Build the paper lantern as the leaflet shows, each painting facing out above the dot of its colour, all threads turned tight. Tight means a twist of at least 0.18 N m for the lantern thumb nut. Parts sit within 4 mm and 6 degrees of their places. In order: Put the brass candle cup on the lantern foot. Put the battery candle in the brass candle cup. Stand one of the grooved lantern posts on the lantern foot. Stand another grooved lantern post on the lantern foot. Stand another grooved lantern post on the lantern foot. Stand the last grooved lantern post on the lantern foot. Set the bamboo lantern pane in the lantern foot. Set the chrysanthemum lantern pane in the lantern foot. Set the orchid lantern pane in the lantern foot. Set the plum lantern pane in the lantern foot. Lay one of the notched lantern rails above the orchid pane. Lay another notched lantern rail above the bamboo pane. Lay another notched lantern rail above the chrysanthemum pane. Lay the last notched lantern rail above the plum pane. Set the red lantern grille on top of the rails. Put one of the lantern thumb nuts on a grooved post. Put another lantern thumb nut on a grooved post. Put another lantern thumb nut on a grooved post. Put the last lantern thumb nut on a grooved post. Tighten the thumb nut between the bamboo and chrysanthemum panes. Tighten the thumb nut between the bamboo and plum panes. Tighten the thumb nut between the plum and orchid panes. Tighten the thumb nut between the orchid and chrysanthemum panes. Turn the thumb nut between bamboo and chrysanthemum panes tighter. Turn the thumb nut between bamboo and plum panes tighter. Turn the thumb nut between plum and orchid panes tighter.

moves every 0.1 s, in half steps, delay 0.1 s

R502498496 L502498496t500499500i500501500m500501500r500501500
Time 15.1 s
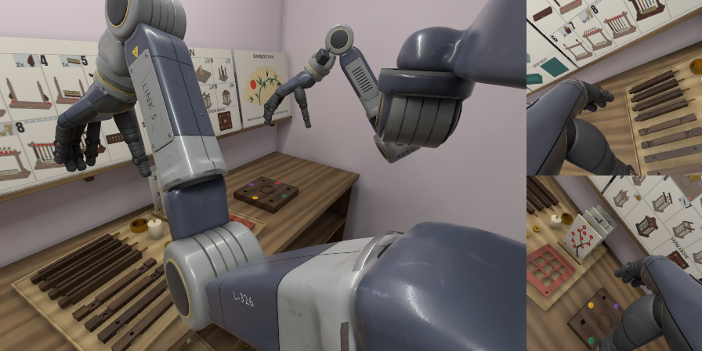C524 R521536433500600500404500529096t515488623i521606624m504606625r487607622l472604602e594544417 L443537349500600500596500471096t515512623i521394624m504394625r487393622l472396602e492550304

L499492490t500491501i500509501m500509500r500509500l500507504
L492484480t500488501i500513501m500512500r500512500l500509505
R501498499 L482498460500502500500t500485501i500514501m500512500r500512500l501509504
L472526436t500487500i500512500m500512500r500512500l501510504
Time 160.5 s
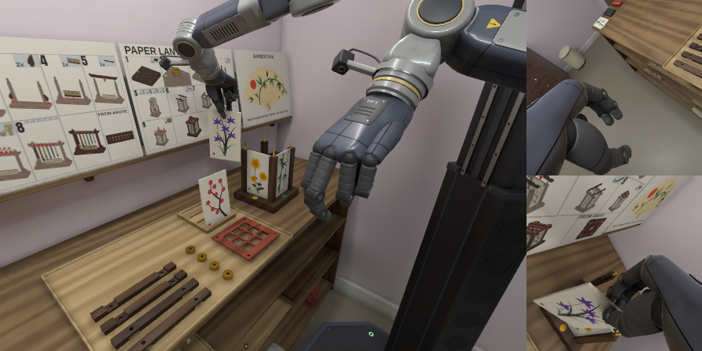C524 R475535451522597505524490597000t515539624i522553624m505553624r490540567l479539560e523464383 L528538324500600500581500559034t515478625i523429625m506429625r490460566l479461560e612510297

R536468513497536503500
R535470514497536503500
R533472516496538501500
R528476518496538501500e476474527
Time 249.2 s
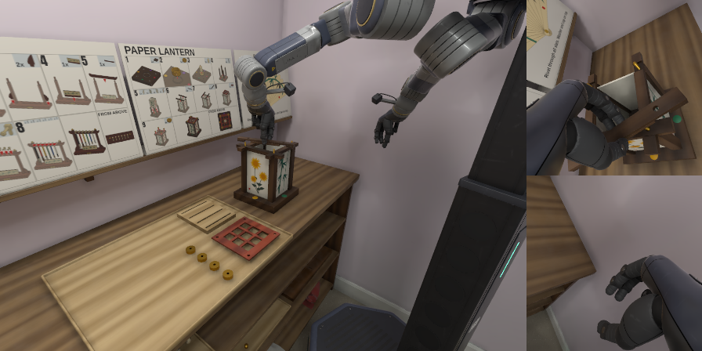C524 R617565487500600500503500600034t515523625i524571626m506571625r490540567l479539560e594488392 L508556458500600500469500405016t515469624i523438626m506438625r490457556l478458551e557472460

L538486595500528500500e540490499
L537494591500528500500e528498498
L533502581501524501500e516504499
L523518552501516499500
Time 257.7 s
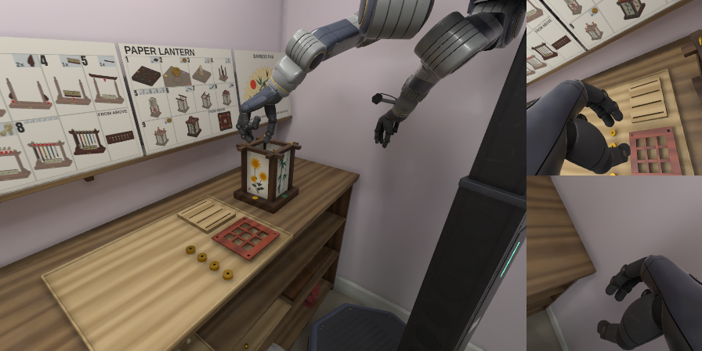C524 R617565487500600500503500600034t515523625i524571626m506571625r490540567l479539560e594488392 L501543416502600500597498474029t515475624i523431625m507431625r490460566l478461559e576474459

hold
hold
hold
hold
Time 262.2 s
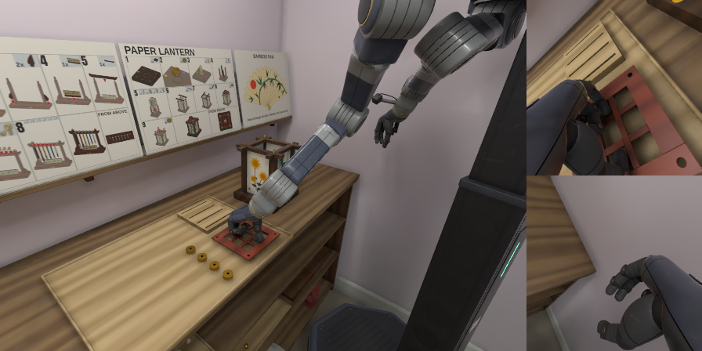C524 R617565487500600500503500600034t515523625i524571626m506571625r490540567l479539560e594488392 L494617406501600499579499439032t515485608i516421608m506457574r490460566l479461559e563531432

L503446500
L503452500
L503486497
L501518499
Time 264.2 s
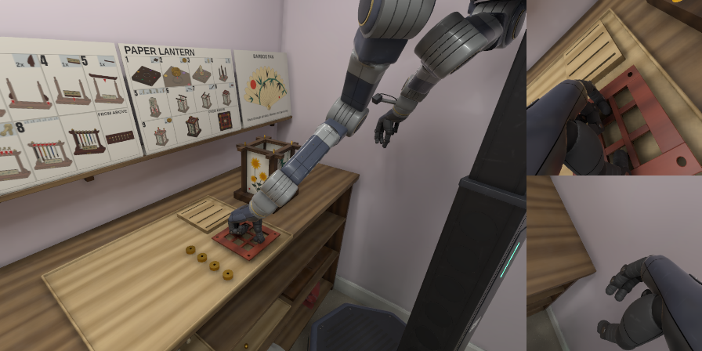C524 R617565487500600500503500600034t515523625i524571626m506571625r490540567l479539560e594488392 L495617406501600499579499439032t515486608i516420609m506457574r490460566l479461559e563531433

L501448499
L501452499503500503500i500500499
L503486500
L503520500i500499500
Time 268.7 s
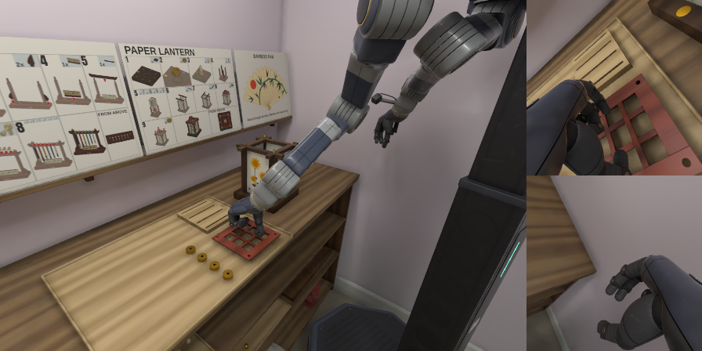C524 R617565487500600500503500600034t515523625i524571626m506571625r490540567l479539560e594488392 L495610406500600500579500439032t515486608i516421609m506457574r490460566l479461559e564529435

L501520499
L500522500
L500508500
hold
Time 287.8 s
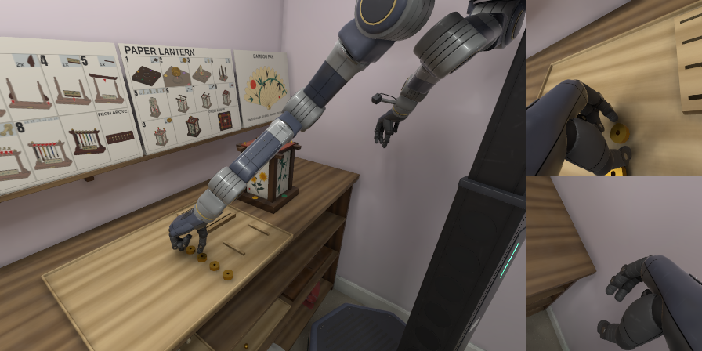C524 R617565487500600500503500600034t515523625i524571626m506571625r490540567l479539560e594488392 L457614389500600500599500487022t515479625i515428625m506457574r490460566l479461560e532527429

hold
L503498500
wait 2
L503498500t500496500i500504500
Lt500495500i500505500
Lt500495500i500505500
Lt500495500i500505500
Lt500495500i500505500
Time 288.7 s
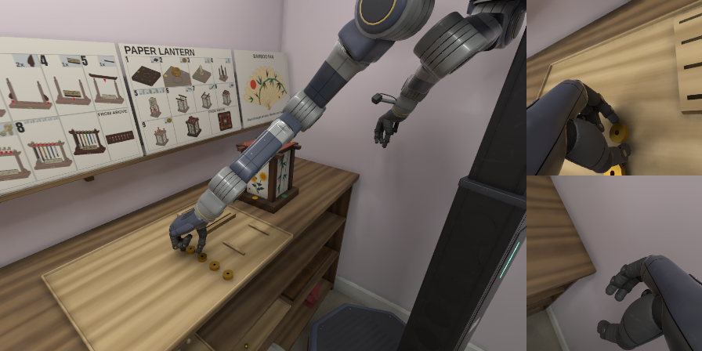C524 R617565487500600500503500600034t515523625i524571626m506571625r490540567l479539560e594488392 L457614390500600500599500487015t515475625i515432626m506457574r490460566l479461560e532527429

Lt500495500i500506500
Lt500499500i500502500
Lt500496498i500505498l500500499
Lt501491497i501509497m500500497r500500498l500500497
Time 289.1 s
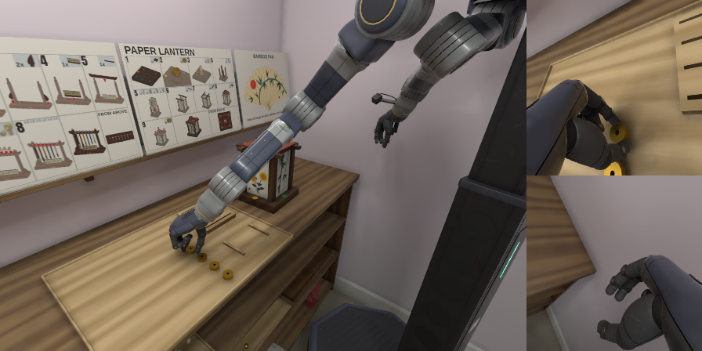C524 R617565487500600500503500600034t515523625i524571626m506571625r490540567l479539560e594488392 L457614390500600500599500487011t515472625i515435626m506457574r490460566l479461560e532527429

Lt501488496i502512496r500500497l501500497
L503494500i502511497m500500497r500500497
L503472500t501489497m500500497r500500497l501499497e495484515
L504446507500502500500m500500497r500500497e497474527
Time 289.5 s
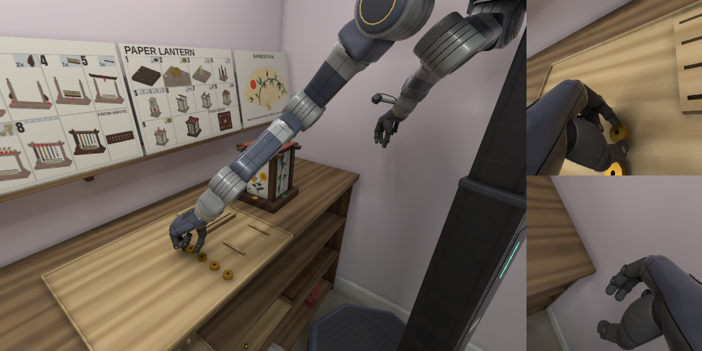C524 R617565487500600500503500600034t515523625i524571626m506571625r490540567l479539560e594488392 L457613390500600500599500487009t515471624i516436625m506457571r490460563l479461557e532527429

L513430529500510500500m500500497r500500497l500500498e514470539
L523424552500518500500m500500497r500500497l500500498e531470545
L530428568500524500500e539470546
L532434576500528500500m500500497r500499498l500499498e543472542
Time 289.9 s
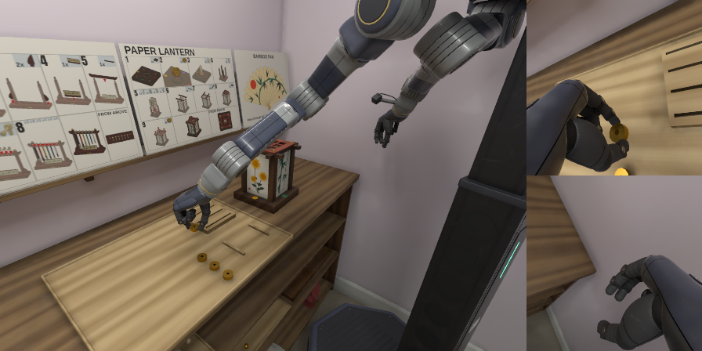C524 R617565487500600500503500600034t515523625i524571626m506571625r490540567l479539560e594488392 L461597400499600500597501475009t515471624i516436625m506457566r490460559l479460553e538519440

L532438579500528500500e544472539
L533440578501528499500e544470536
L533440578501528499500m500499498r500499499l500499499e544470530
L532440579500528500500e544468527
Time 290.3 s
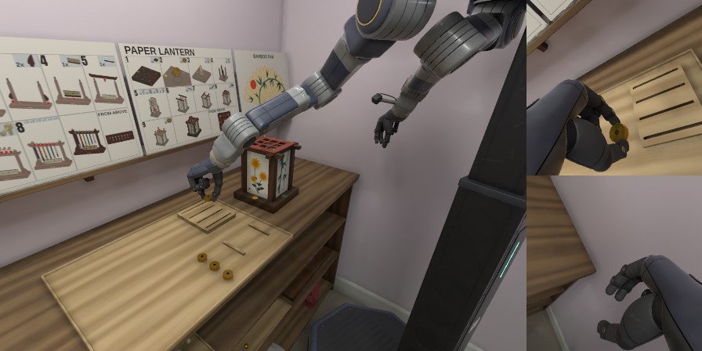C524 R617565487500600500503500600034t515523625i524571626m506571625r490540567l479539560e594488392 L467585415500600500590500457009t515471624i516436625m506457564r490459558l479459552e545515446

L533442581500530500500e543468526
L533442581501530499500m500499499r499499499e540468523
L535444582501530499500e542470519
L535448582500530500500e542470516
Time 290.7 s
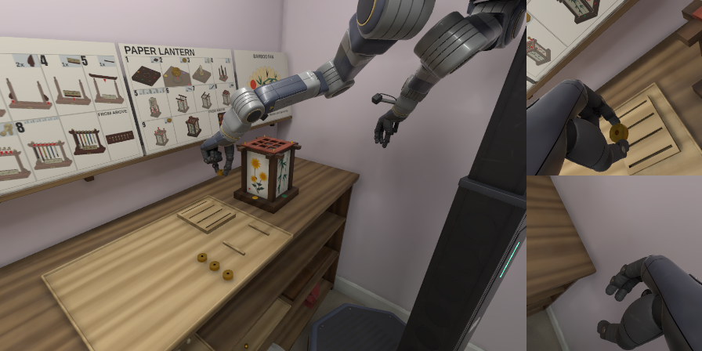C524 R617565487500600500503500600034t515523625i524571626m506571625r490540567l479539560e594488392 L474572433499600500579501438010t515471624i516436625m506455562r490458556l478458551e556508452

L536450584500530500500e540468515
L534452585500530500500
L534452585500530500500
L534454585501532499500
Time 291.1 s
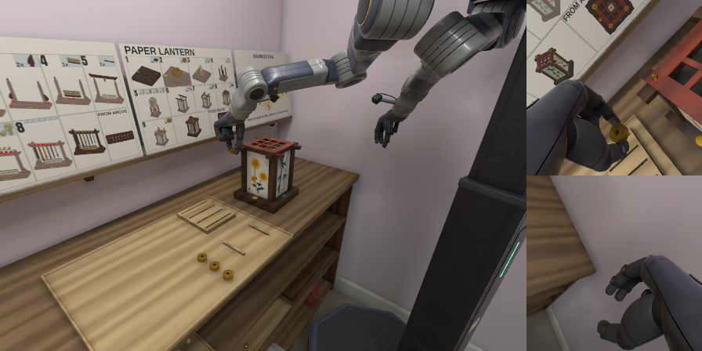C524 R617565487500600500503500600034t515523625i524571626m506571625r490540567l479539560e594488392 L481562451499600500563500422010t515471624i516436625m506455562r490458556l478458551e565501455

L536458584501530499500e524470508
L533470575500526500500
L522496551500518500500
L510520523500510500500
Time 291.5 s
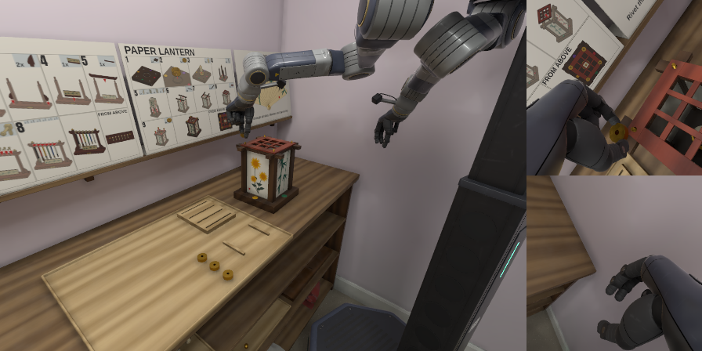C524 R617565487500600500503500600034t515523625i524571626m506571625r490540567l479539560e594488392 L488555469500600500545500411010t515471624i516436625m506455562r490458556l478458551e572496456

L504520507
L501506499
hold
hold
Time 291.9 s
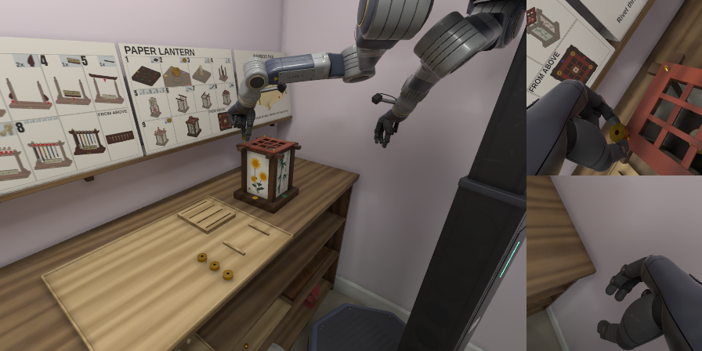C524 R617565487500600500503500600034t515523625i524571626m506571625r490540567l479539560e594488392 L489558470500600500542500409010t515471624i516436625m506455562r490458556l478458551e572498455

L501502499501500501500
L501508499501500504500
L503508497
L503506497
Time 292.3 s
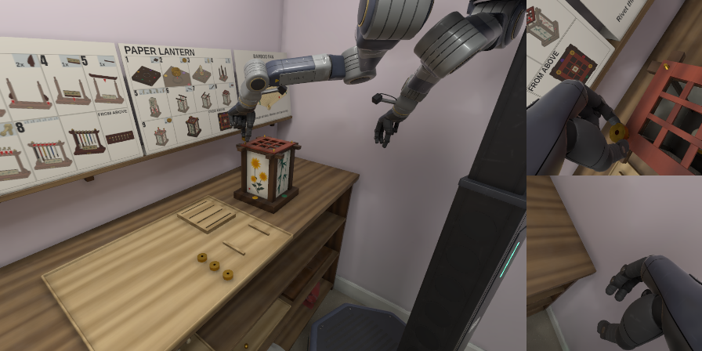C524 R617565487500600500503500600034t515523625i524571626m506571625r490540567l479539560e594488392 L489559470498600500542501409010t515471624i516436625m506455562r490458556l478458551e572499455

L501506499
L501506499
L501506499
L501504499
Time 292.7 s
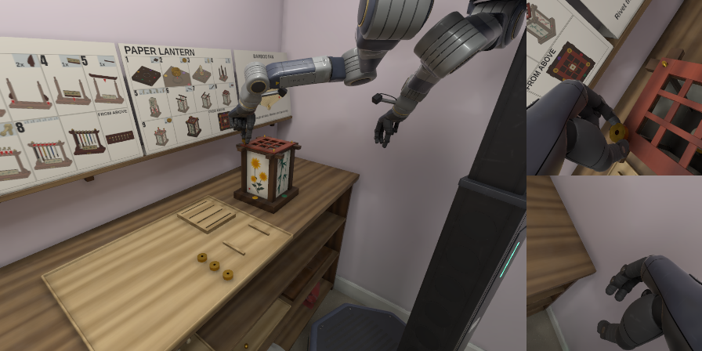C524 R617565487500600500503500600034t515523625i524571626m506571625r490540567l479539560e594488392 L489561470498600500542501409010t515471624i516436625m506455562r490458556l478458551e573500454

L501502499
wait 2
Lt501492499i501508498r500499499
Lt500497499i500503499r500499500
Lt500501500i500499500r500501500
Lt500502500i500498500r500501500
Lt500503500i500497500
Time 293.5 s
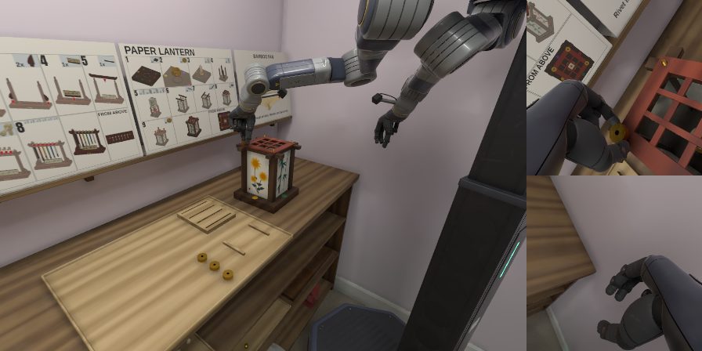C524 R617565487500600500503500600034t515523625i524571626m506571625r490540567l479539560e594488392 L489561470498600500542501409013t515473624i516434625m506455562r490458556l478458551e573500454

Lt500504500i500496500
Lt500505500i500494500m500501505r500501502l501502502
Lm500502507r500501506l501503503
Lm500501508r500501505l500502506
Li499499500m500500506
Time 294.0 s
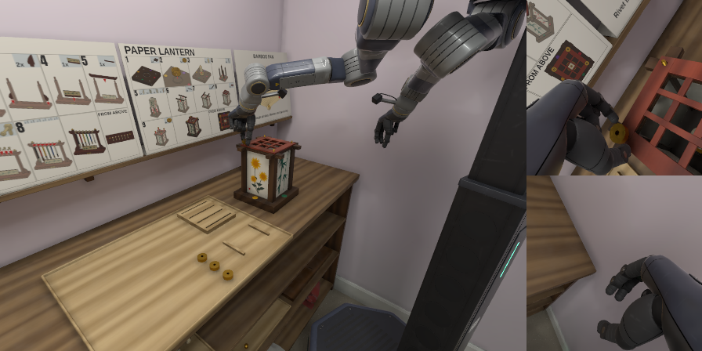C524 R617565487500600500503500600034t515523625i524571626m506571625r490540567l479539560e594488392 L489561470498600500542501409020t515477624i516429625m506456567r490460559l479460553e573500454

Lt500501500m500500505r500500502l500500503
Lm500500502r500500502l501500502
L503494497m500500502r500500502
L502474493500498500500r500500502l500500502e500484506
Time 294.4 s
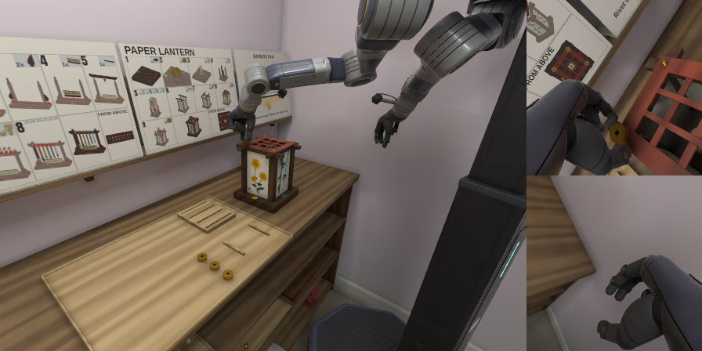C524 R617565487500600500503500600034t515523625i524571626m506571625r490540567l479539560e594488392 L489561470498600500542501409021t515478624i515428625m506457573r490460563l478461558e573500454

L498460483500494500500r500500502l500500501e500476508
L489478450500484500500r500500502e491490505
L482506419500474500500e483508499
L477526404500470500500e478520496
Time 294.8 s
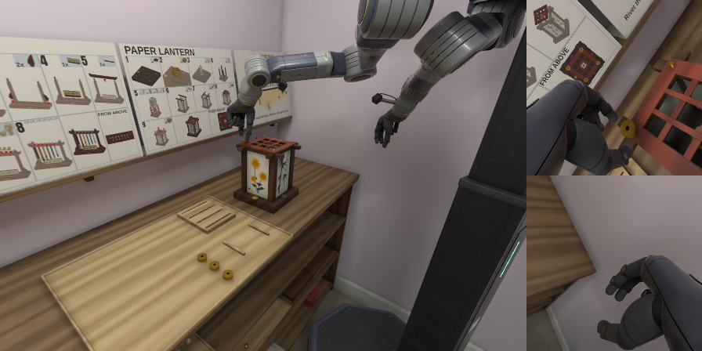C524 R617565487500600500503500600034t515523625i524571626m506571625r490540567l479539560e594488392 L488556465498600500548501412021t515478624i515428625m506457574r490460565l478461559e572497455

L476536406501470499500e471524494
L476538406501470499500e466526493
L479538406500470500500e465526491
L480540407500470500500e464528490
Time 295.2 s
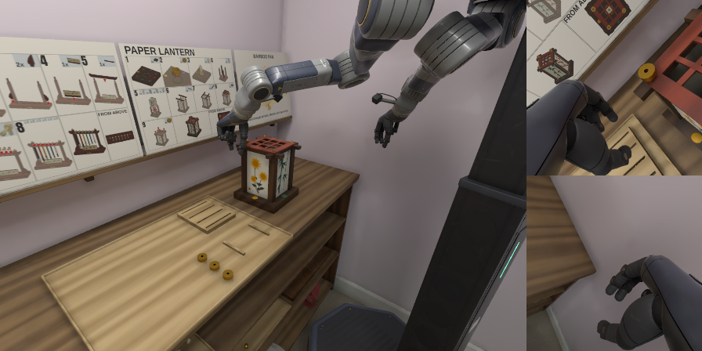C524 R617565487500600500503500600034t515523625i524571626m506571625r490540567l479539560e594488392 L482563445498600501566501425021t515478624i515428625m506457574r490460566l478461559e566502454

L481540409500470500500e461528487
L480542410500470500500e458528484
L478546411499470499500e456530481
L480550413499472499500e454532477
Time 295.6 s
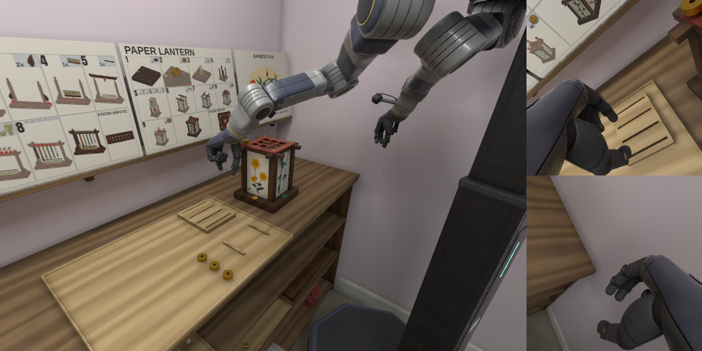C524 R617565487500600500503500600034t515523625i524571626m506571625r490540567l479539560e594488392 L477572425499600501582501442021t515478624i515428625m506457574r490460566l478461559e557508451

L481550414500472500500e454532474
L481550414500472500500e455532471
L481552414500472500500e453532467
L481552414500472500500e455530463
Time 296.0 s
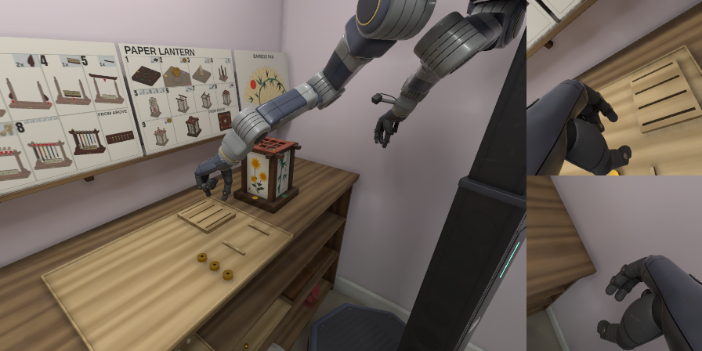C524 R617565487500600500503500600034t515523625i524571626m506571625r490540567l479539560e594488392 L472584406500600500592500461021t515478624i515428625m506457574r490460566l478461559e546516445

L482552416500472500500e458528460
L484556423499474501500e464528460
L486558437499478501500e471526462
L493552463e483522470
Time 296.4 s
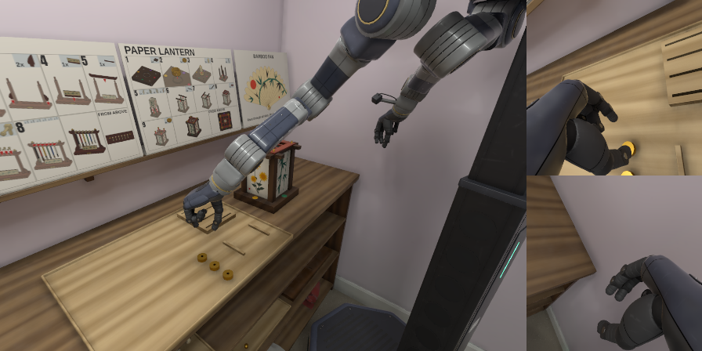C524 R617565487500600500503500600034t515523625i524571626m506571625r490540567l479539560e594488392 L468596388500600501598500481021t515478624i515428625m506457574r490460566l478461559e537522437

L499542487499496501500
L503524497
hold
hold
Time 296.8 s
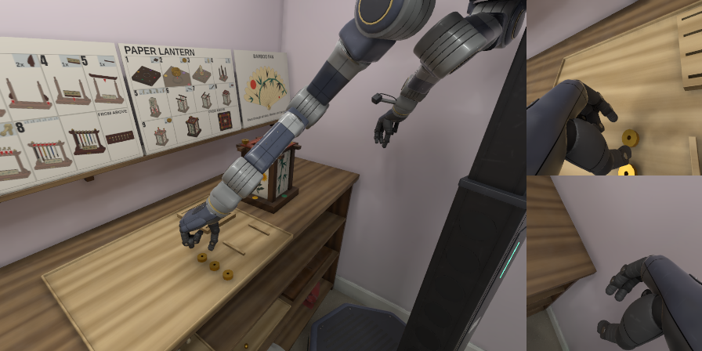C524 R617565487500600500503500600034t515523625i524571626m506571625r490540567l479539560e594488392 L466606383500600500599500487021t515478624i515428625m506457574r490460566l478461559e535526432

hold
L501510499
L501522499
L501528499
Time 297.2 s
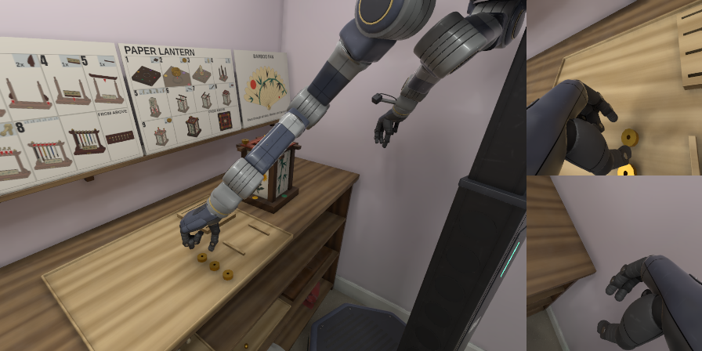C524 R617565487500600500503500600034t515523625i524571626m506571625r490540567l479539560e594488392 L466607383500600500599500487021t515478624i515428625m506457574r490460566l478461559e535526431

L501528499
L501522499
L503514500
L503508500
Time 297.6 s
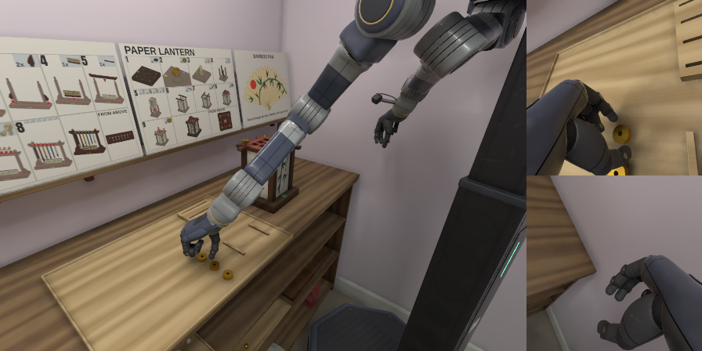C524 R617565487500600500503500600034t515523625i524571626m506571625r490540567l479539560e594488392 L466613382500600500599500487021t515478624i515428625m506457574r490460566l478461559e536529428

L503502500
hold
hold
Lt500496500i500504500
Li500505500
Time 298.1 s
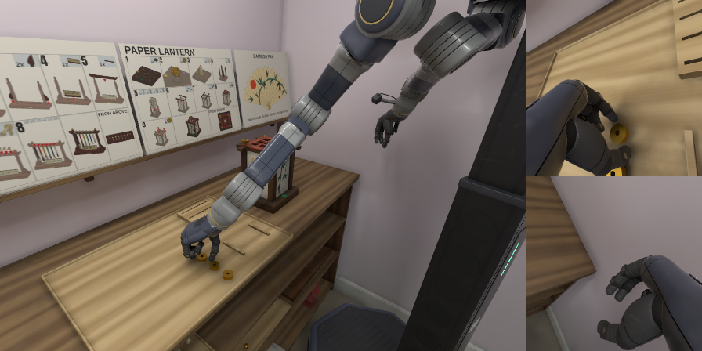C524 R617565487500600500503500600034t515523625i524571626m506571625r490540567l479539560e594488392 L466614382500600500599500487021t515478624i515428625m506457574r490460566l478461559e536529428

Lt500496500i500505500
Lt500496500i500505500
Li500505500
Lt500497500i501506500
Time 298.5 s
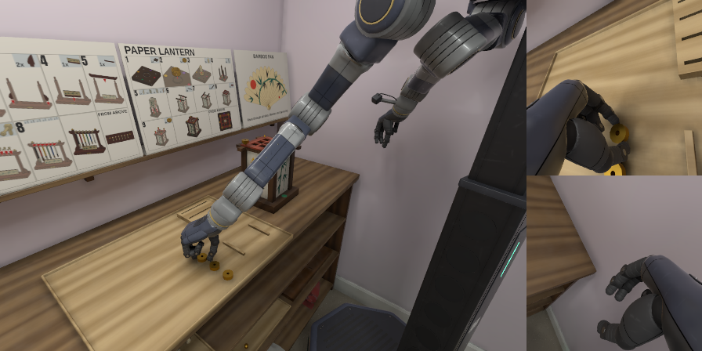C524 R617565487500600500503500600034t515523625i524571626m506571625r490540567l479539560e594488392 L466614382500600500599500487013t515473624i515434626m506457574r490460566l478461559e536529428

Lt500496500i501506500
Lt500498500i500504499
Lt501493498i501508497m500500498r500500498l500499498
Lt501489497i502511496m500500497r500500497l501500497
L503494500m500500497r500500497l501499497
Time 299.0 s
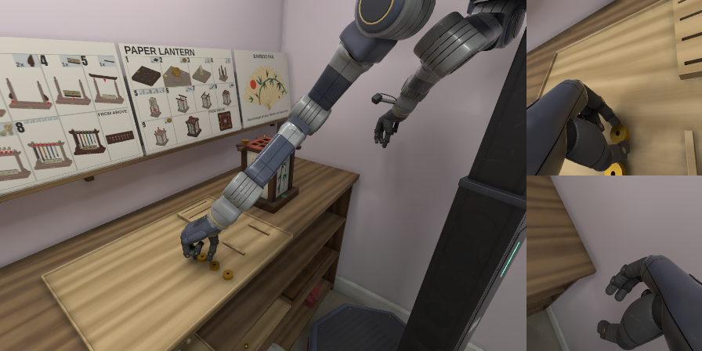C524 R617565487500600500503500600034t515523625i524571626m506571625r490540567l479539560e594488392 L466614382500600500599500487011t515472625i515437626m506457574r490460566l478461559e536529428

L503472500t500488497i501511497m500500497r500500497l501499497e494486514
L507446507501502501500t501488497m500500497r500500497e496478525
L521430526500510500500m500500497r500500497l500500498e515474537
L536426545500518500500m500500497r500500497l500500498e535474544
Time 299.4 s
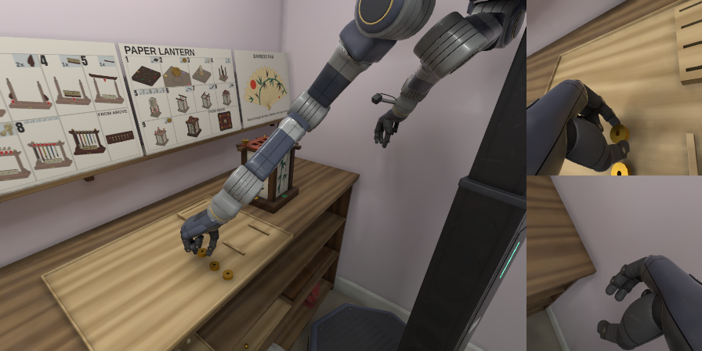C524 R617565487500600500503500600034t515523625i524571626m506571625r490540567l479539560e594488392 L467608383500600500599501486010t515472624i515437625m507456570r490460561l479460555e536527431

L547430560500524500500e548472546
L552436569500526500500m500500497r500499497l500499498e553472543
L552440572501528499500e556470541
L554442570501528499500m500500497l500499498e555468536
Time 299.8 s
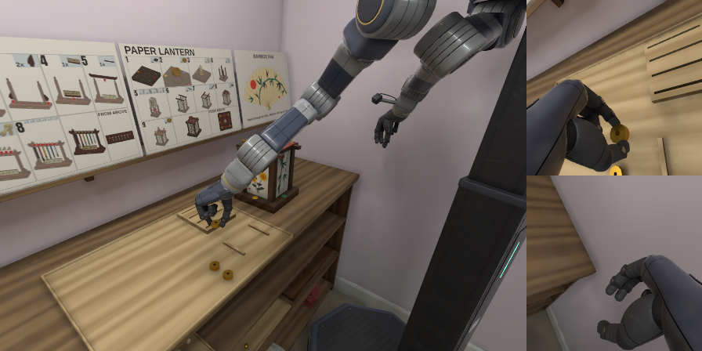C524 R617565487500600500503500600034t515523625i524571626m506571625r490540567l479539560e594488392 L476593395499600500596501471010t515472624i515437625m507456567r490460558l479459553e546521441

L554442570500528500500e558464534
L554442570500528500500m500499498r500499499e561462531
L552440572501528499500e561460525
L554442570501528499500e563456521
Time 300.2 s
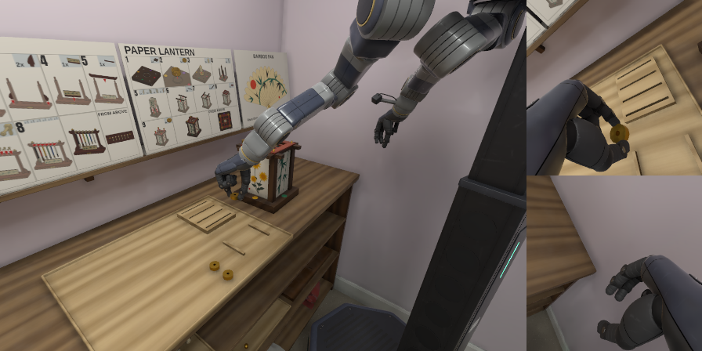C524 R617565487500600500503500600034t515523625i524571626m506571625r490540567l479539560e594488392 L487581411499600500587501451010t515472624i515437625m507456564r490459557l478459551e559513449

L552442572500528500500r499498499e566452518
L549444574500528500500
L542448581500530497500
L536456587500532497500
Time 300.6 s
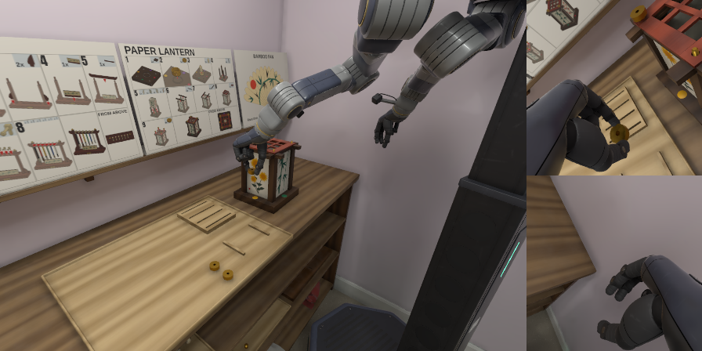C524 R617565487500600500503500600034t515523625i524571626m506571625r490540567l479539560e594488392 L498568427499600500575501434010t515471624i515437625m507455563r490457556l478458551e574503453

L526464593500532500500e541462500
L516470597501532501500e530466503
L510476600501532499500e515478502
L507480602501532499500e508482503
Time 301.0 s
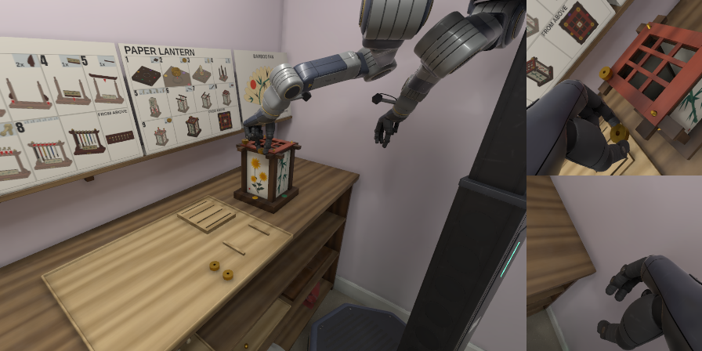C524 R617565487500600500503500600034t515523625i524571626m506571625r490540567l479539560e594488392 L504560447499600500557500418010t515471624i515437625m507455563r490457556l478458551e584495453

L507480602500532500500e501482504
L505478601501534501500e493484507
L505478601501532501500e487488507
L507480599501532501500e483488508
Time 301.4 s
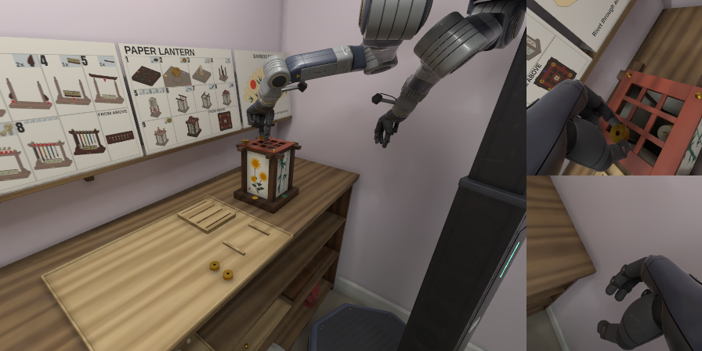C524 R617565487500600500503500600034t515523625i524571626m506571625r490540567l479539560e594488392 L505556470500600500535500406010t516471624i515437625m507455563r490457556l478458551e585491454

L506486595500530500500e474490510
L506494587501528499500
L504512558503518500500
L503528524503508500500
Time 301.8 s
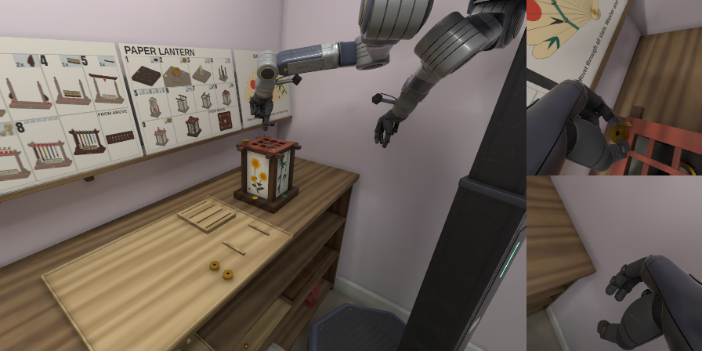C524 R617565487500600500503500600034t515523625i524571626m506571625r490540567l479539560e594488392 L506553491500600500512500401010t516471624i515437625m507455563r490457556l478458551e580489456

L501522504
hold
L503498497501500501500
hold
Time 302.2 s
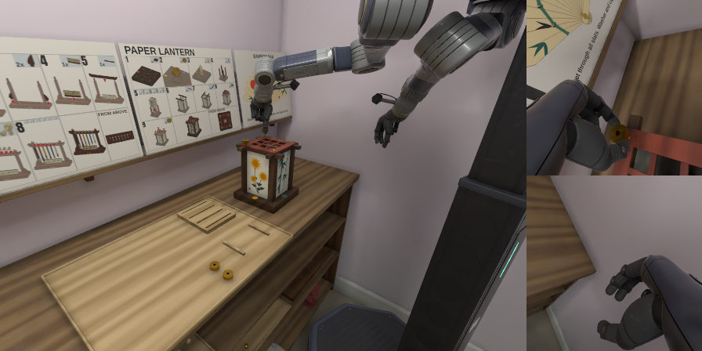C524 R617565487500600500503500600034t515523625i524571626m506571625r490540567l479539560e594488392 L506557495500600500509500400010t516471624i515437625m507455563r490457556l478458551e578492456

L503500500
L501506501496500501500
L500510503494500503500
L501508501
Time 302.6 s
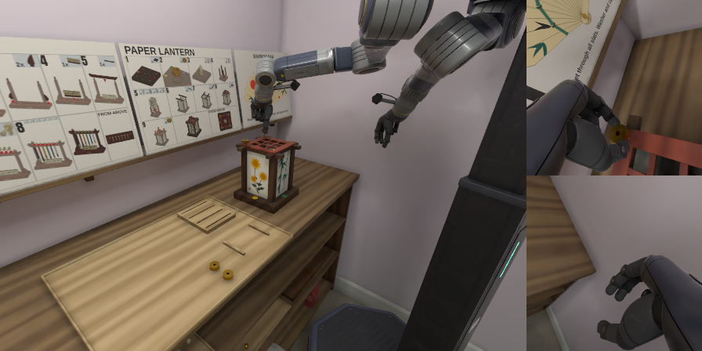C524 R617565487500600500503500600034t515523625i524571626m506571625r490540567l479539560e594488392 L506558495500600499508499400010t516471624i515437625m507455563r490457556l478458551e579492455

L501506499499500501500
L503506497
L501506499
L501506499
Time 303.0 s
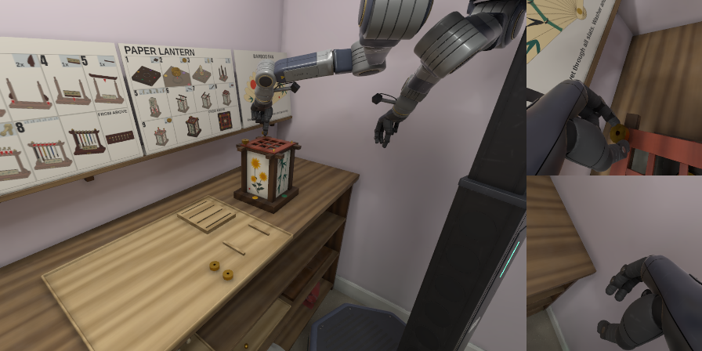C524 R617565487500600500503500600034t515523625i524571626m506571625r490540567l479539560e594488392 L506560495498600498508498400010t516471624i515437625m507455563r490457556l478458551e579493455

L501504499
L501502499
hold
hold
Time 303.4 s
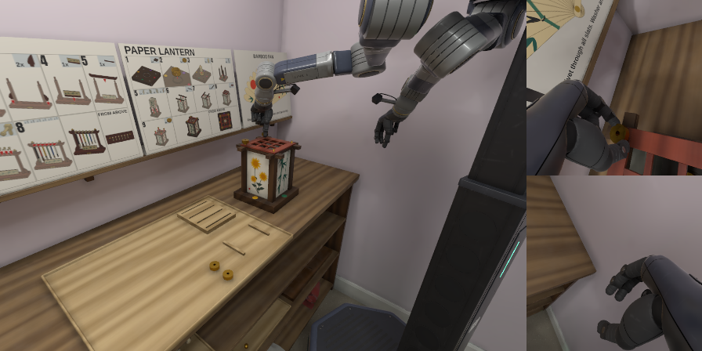C524 R617565487500600500503500600034t515523625i524571626m506571625r490540567l479539560e594488392 L506561495498600498508498400010t515472624i515437625m507455563r490457556l478458551e579494455

hold
hold
L500500497
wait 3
Lt500494499i501506499
Lt501500500i500501500
Lt500502500i500499500
Lt500503500i500497500
Lt500503500i500496500
Lt500506500i500492500m500500502r500501502l500501501
Lt500504500m500501507r501504504l501503503
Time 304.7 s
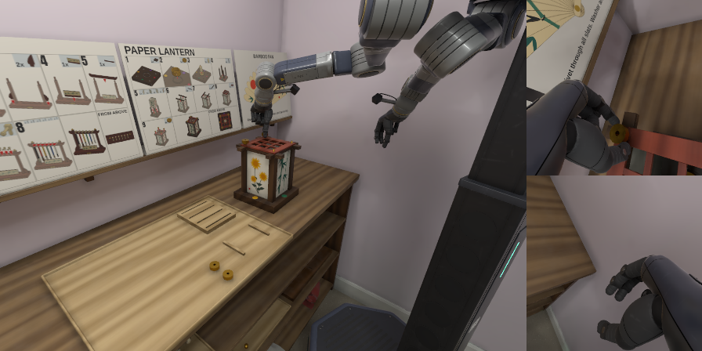C524 R617565487500600500503500600034t515523625i524571626m506571625r490540567l479539560e594488392 L506561495498600498508498400015t515475624i515434626m507455563r490457556l478458551e579494455

Lm500502508r500501505l501502505
Lm499501507r500501503
Lm499500504r500499505l500500502
Lm500500502l500500502
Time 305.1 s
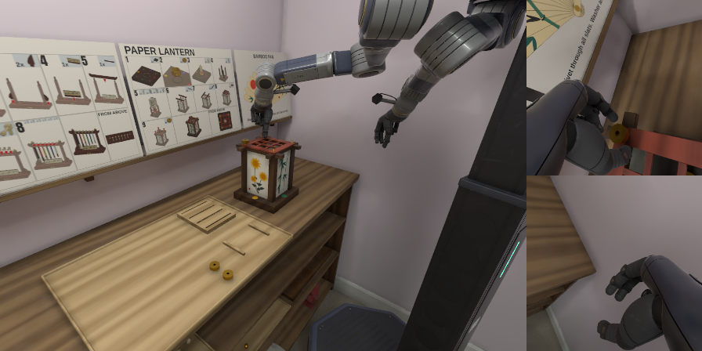C524 R617565487500600500503500600034t515523625i524571626m506571625r490540567l479539560e594488392 L506561495498600498508498400021t515479624i515427626m506457571r490459561l479461555e579494455

Lm500500502
L502484496r500500502l500500502e501484504
L500462492500498500500m500499501
L496458469500490500500r500501501l501500502
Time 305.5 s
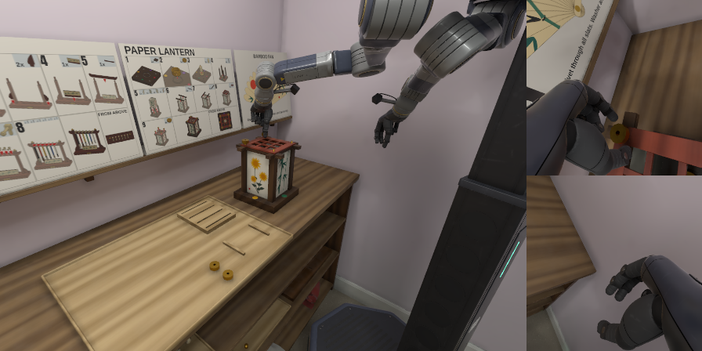C524 R617565487500600500503500600034t515523625i524571626m506571625r490540567l479539560e594488392 L506560495498600498508498400022t515479624i515427626m506457574r490459564l478461557e579493455

L485474433500478500500r500501501
L477492407500470500500e507498499
L478504399500468500500e501504499
L478510399500468500500e496510498
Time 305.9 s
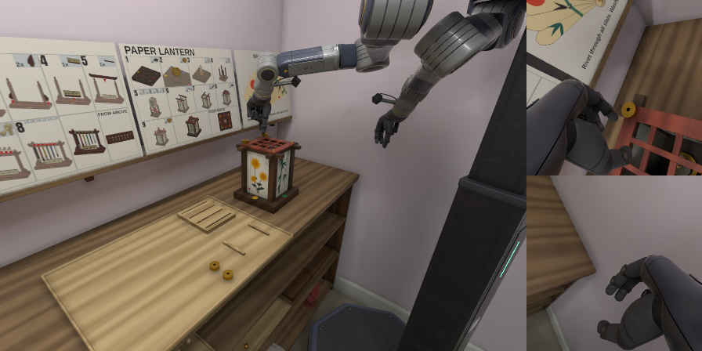C524 R617565487500600500503500600034t515523625i524571626m506571625r490540567l479539560e594488392 L502555480499600498526498403022t515479624i515427626m506456574r490460566l479461559e581491455

L476512400500468500500e489512499
L475512401500468500500e480512502
L476512400500468500500e474514502
L476514400500468500500e469518501
